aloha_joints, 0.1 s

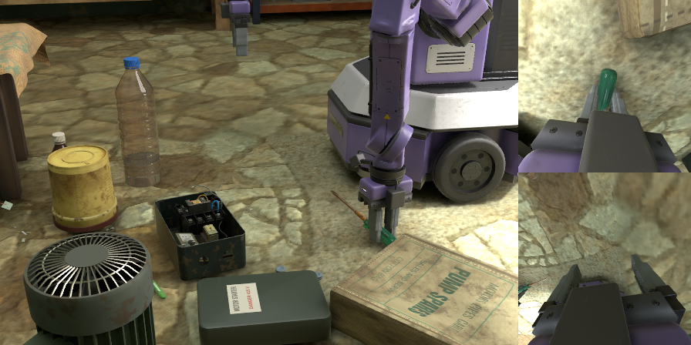R joints 127 44 58 108 85 93 -154, 477 -178 284, 0 0 -100, 0 -100 0, 94. L joints 132 36 -23 135 18 15 38, 243 382 18, 0 1 -100, 97 25 0, 24. Torso joints 12. Camera 619 1444 661, -11 -90 -42, -99 12 -1
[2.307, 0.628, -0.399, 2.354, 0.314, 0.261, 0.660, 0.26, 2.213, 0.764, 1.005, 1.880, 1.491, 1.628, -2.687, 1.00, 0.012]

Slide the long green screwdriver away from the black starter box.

[2.299, 0.631, -0.394, 2.352, 0.306, 0.266, 0.652, 0.20, 2.213, 0.764, 1.005, 1.880, 1.491, 1.628, -2.687, 1.00, 0.012]
